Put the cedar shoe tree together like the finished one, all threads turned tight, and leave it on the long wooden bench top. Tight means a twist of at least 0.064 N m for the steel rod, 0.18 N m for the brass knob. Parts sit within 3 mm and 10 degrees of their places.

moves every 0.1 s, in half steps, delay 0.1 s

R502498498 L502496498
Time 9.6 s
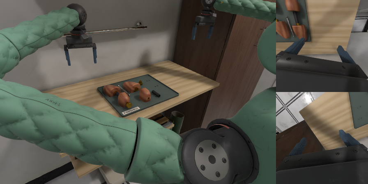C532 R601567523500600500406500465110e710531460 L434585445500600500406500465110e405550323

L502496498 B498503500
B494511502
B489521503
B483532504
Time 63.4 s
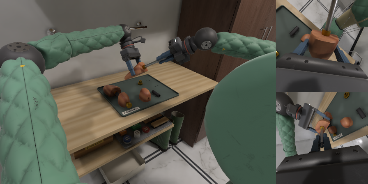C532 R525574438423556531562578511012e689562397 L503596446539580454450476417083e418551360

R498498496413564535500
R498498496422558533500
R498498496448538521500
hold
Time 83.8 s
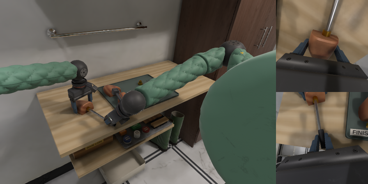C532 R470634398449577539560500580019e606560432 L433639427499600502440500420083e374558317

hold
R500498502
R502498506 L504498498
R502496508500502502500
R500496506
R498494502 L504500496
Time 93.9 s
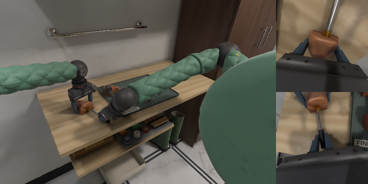C532 R462634404449577539561500579019e601562432 L433639426499600501440500420083e374558317

R494498506
R492496506
R494496506
R494496506
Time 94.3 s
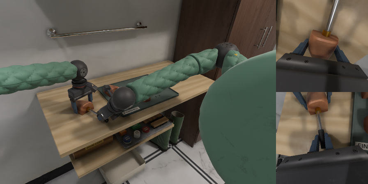C532 R460634405449577539561500579019e600563432 L433639426499600501440500420083e374558317

R494498506
R492498506
R492496506
R494496506
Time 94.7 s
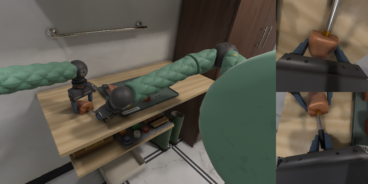C532 R458634406449577539561500579019e599563432 L433639426499600501440500420083e374558317

R494496506
R496498504
hold
hold
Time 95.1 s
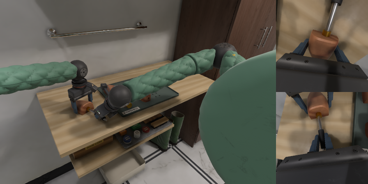C532 R457634408449577539561500579019e598563433 L433639426499600501440500420083e374558317

R502496498500500500516
hold
hold
hold
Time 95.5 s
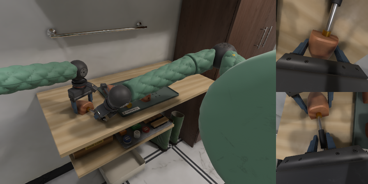C532 R457634408449577539561500579035e598563433 L433639426499600501440500420083e374558317

hold
R506492496
R510482492e504490498
R516464488e512480496
R520444486500500500540e518472494
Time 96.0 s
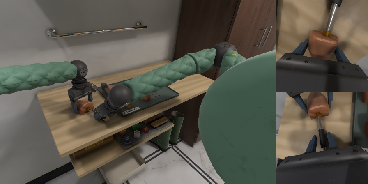C532 R457633407449577539561500579035e599562432 L433639427499600501440500420083e374558317

R526432494500500500540e528468492
R532428506498502500540e538466491
R546442529496506498540e552478491
R559460551496510496523e564488491
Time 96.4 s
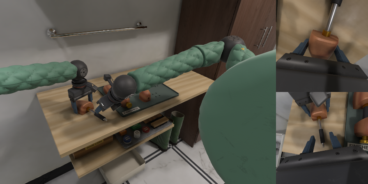C532 R462621406449577539561501579059e605554430 L433639426499600501440500420083e374558317

R575478565496512496500e580502491
R589490571496514496500e590512489
R599498571494516496500e596516485
R605498568494516496500e598518481
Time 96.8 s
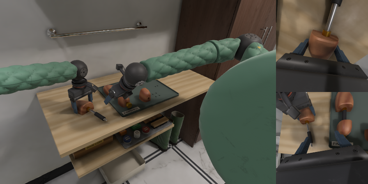C532 R476615419455580540567501574082e622552428 L433639426499600501440500420083e374558317

R609498564496516494500e598518477
R609498562496514494500e594518473
R607500560496514494500e588520471
R603502558496516496500e584520471
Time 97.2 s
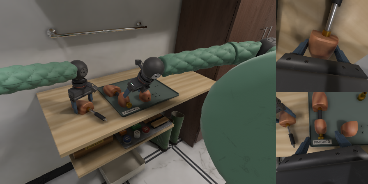C532 R498616432462582542575501566082e643554423 L433639426499600501440500420083e374558317

R587506547496514496500e566518475
R569508539498510496500
R548510525500508496500 L500500498
R526510512
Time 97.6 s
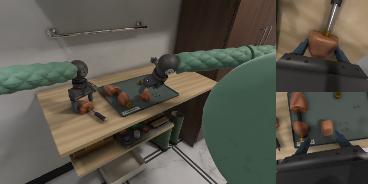C532 R516617443468585543581501559082e659558417 L434639427499600501440500420083e374558317

R508506504
L498498498
hold
hold
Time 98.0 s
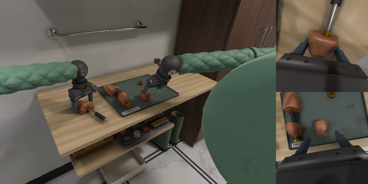C532 R520619445469585543582500558082e662559416 L434639427499600501440500420083e374558317

L500500498
hold
L500498498
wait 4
R498496496
L500500498
R498496496
hold
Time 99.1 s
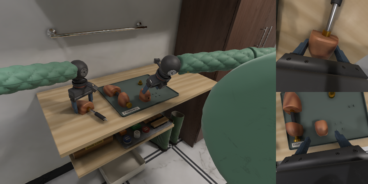C532 R520619445470585543582500558082e662559416 L434639427499600501440500420083e374558317

L500498498
R498498498
R498502500
R496506502
R494514506500502500500
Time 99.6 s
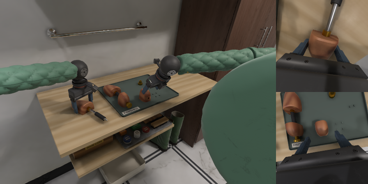C532 R519620445470585544582500558082e661559416 L434639427499600501440500420083e374558317

R490522510
R488530514500502500500
R486534514500502500500e472516518 L500500498
R486532514e476510516
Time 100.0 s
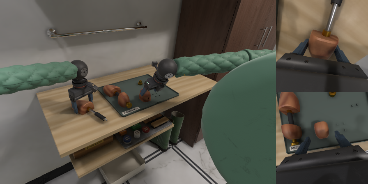C532 R517625448470585544583500556082e659561418 L434639427499600501440500420083e374558317

R488528514500502500500
R490526514 L498498496
R490528512
R492522512
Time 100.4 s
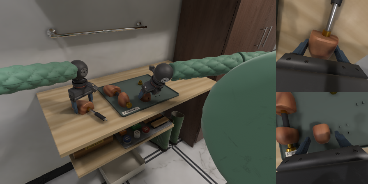C532 R515632451471585544583500556082e655563420 L433639427499600501440500420083e374558317

R492518510 L500498498
R494510506
R498506502
hold
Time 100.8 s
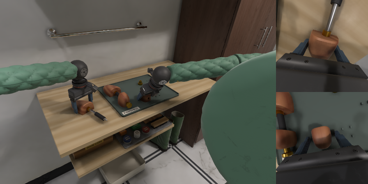C532 R513636453471585544583500556082e653565421 L433639427499600501440500420083e374558317

R500498498
R498498498500500500468
L500500498
R500496498
hold
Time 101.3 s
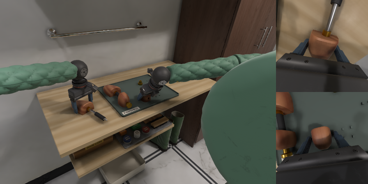C532 R513636454471585544583500556064e653566422 L433639427499600501440500420083e374558317

L500498498
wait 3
R500486496 L500500498
R500474496
R500452498e498478498 L500498498
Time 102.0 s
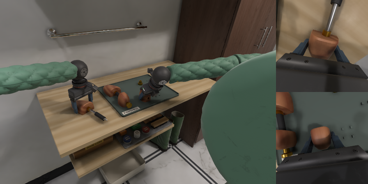C532 R513635454471585544583500556057e653566421 L433639427499600501440500420083e374558317

R498432496
R492422484500498500500
R482428468500496500500
R469446444500492500500e472476508
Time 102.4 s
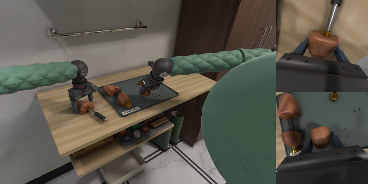C532 R513624452470585544583500556057e654560420 L434639427499600501440500420083e374558317

R455468421500490500500e458478513 L500500498
R447486405500488500500e446480517
R442498393500486500500e438486521
R440502391500486500500e430494525
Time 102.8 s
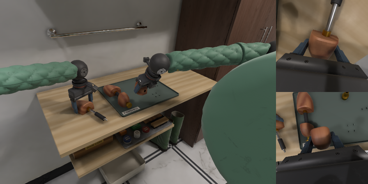C532 R505616438467585542579500561057e648554421 L434639427499600501440500420083e374559317

R440502391500484500500e426496525
R440502391498484500500e418488521 L500498498
R440502387498484502500e414488519
R442504391500486502500e410494519
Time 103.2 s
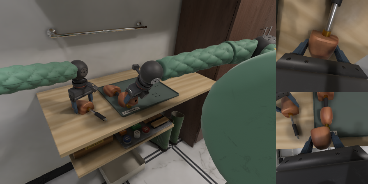C532 R492617415463585538572500569057e633551425 L433639427499600501440500420083e374558317

R444508397500486502500e408498517
R451518417500488500500
R461530441500492500500
R474544470
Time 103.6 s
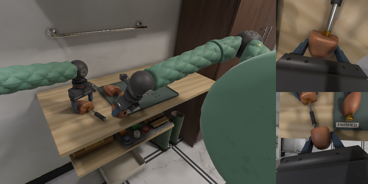C532 R481620395460585534565501576057e615549428 L433639427499600501440500420083e374558317

R484556490500498502500e470542514
R490556502e480544512
R494548506e488538510
R496534504
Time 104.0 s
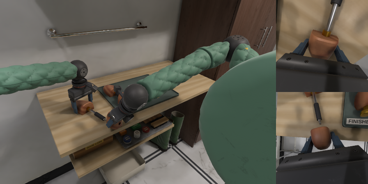C532 R476631392458585533564501577057e607555431 L433639427499600501440500420083e374558317

R498520502
hold
R502500498
hold
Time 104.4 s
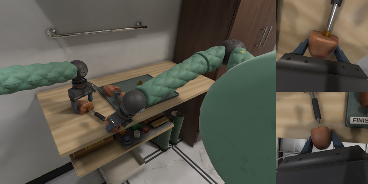C532 R475636393458585533564501577057e606558431 L433639427499600501440500420083e374558317

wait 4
R504498500
R506498500
hold
L502498498
